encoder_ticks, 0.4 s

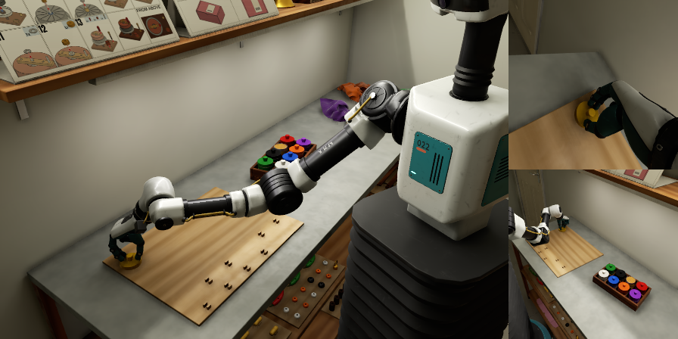R joints 40 21 56 0 -62 27, 610 -477 34, 0 0 -100, 82 -58 0, 28, tips 15 25 124, 24 68 125, 6 68 125, -10 40 66, -21 39 60. Torso joints 350. Base. Camera 738 444 792, -43 -75 -50, -86 50 -1
2499,2286,2689,2051,1342,2354,28,15,25,124,24,68,125,6,68,125,-10,40,66,-21,39,60,350,0,0,2048

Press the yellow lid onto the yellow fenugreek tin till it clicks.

2499,2285,2688,2051,1343,2354,19,15,29,124,24,64,125,6,64,125,-10,40,65,-21,39,60,350,0,0,2048
